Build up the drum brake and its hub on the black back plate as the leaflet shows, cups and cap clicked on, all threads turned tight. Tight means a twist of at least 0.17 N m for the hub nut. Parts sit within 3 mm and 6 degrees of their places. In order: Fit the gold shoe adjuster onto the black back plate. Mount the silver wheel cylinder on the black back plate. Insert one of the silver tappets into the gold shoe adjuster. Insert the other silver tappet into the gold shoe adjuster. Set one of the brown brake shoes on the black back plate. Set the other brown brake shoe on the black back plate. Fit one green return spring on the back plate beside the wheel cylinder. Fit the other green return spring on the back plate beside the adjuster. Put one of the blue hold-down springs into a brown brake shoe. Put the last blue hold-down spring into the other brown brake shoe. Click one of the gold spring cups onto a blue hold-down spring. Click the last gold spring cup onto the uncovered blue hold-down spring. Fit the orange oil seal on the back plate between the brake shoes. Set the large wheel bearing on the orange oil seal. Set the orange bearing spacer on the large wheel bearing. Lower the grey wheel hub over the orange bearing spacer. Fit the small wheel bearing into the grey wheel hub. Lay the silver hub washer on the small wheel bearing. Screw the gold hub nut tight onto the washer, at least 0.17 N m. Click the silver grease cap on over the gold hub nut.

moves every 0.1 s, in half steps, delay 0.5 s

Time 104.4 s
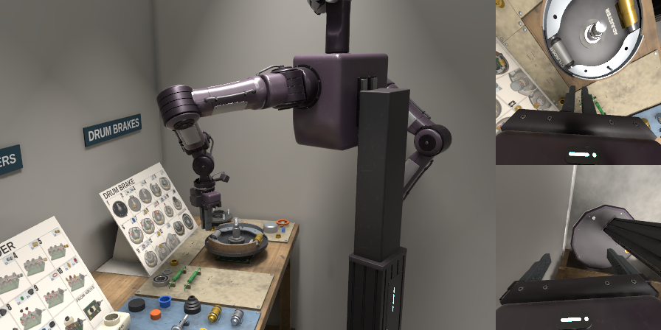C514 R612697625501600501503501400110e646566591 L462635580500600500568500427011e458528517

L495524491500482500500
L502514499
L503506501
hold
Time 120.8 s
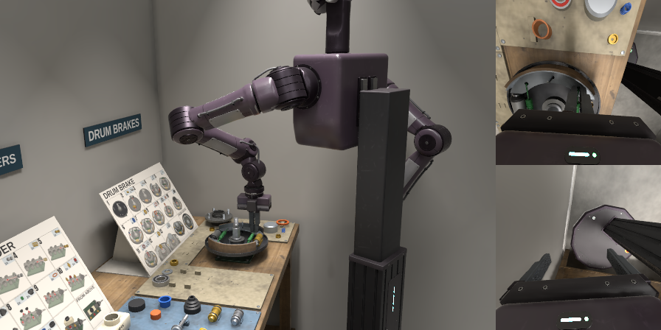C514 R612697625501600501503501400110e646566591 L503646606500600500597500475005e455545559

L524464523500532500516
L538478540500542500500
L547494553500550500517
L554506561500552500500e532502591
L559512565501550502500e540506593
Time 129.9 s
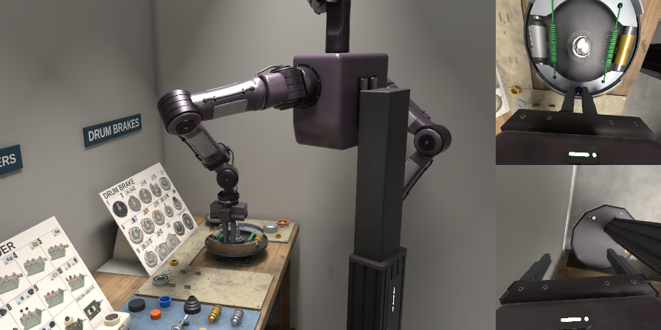C514 R612697625501600501503501400110e646566591 L482644576500600500597500475013e457532520

hold
hold
hold
hold
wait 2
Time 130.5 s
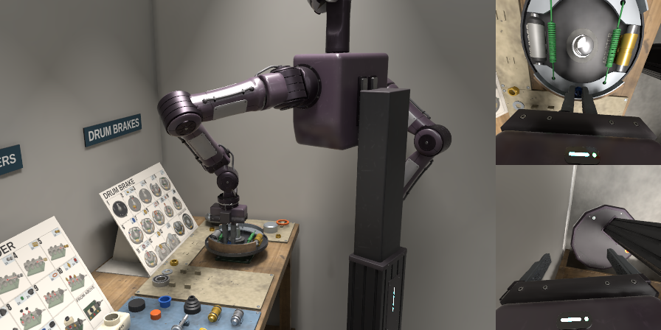C514 R612697625501600501503501400110e646566591 L482645576500600500597500475013e457532520

L502480499
L503458501500500500503
L504436510
L505426520500500500507
L507440550
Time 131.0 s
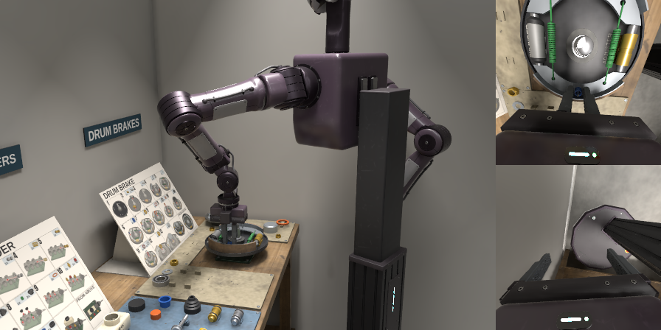C514 R612697625501600501503501400110e646566591 L482645576500600500597500475019e457532520

L510462581500500500503e466494589
L511482599e465500615
L512496600
L514506599
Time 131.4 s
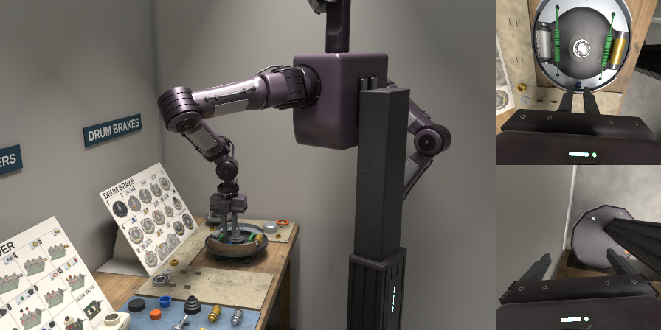C514 R612697625501600501503501400110e646566591 L483635577500600501597500475019e458529517

L513512598
L515516597
L512518596500500500503
L510522597
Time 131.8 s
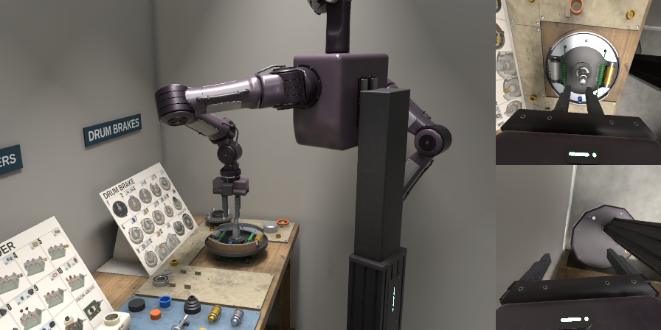C514 R612697625501600501503501400110e646566590 L485628598500600500597500475028e451529539

L512526596
L511528594e533514588
L512534591
L511540587
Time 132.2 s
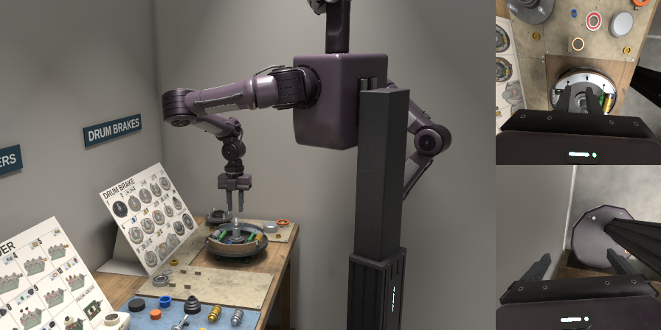C514 R612697625501600501503501400110e646566591 L487631617500600500597500475028e451532557

L511546575
L505544551
L502538527
L500528507
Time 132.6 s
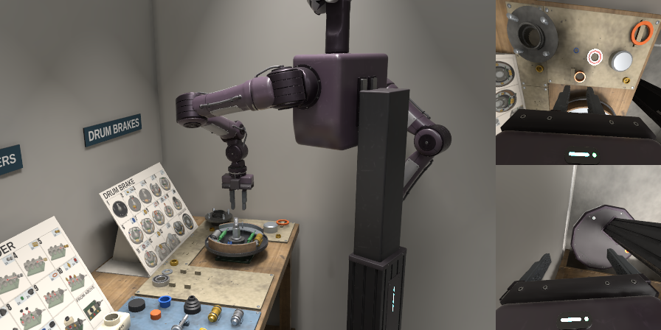C514 R612697625501600501503501400110e646566590 L489638641500600500597500475031e460538582

L500516500
L499506498
hold
hold
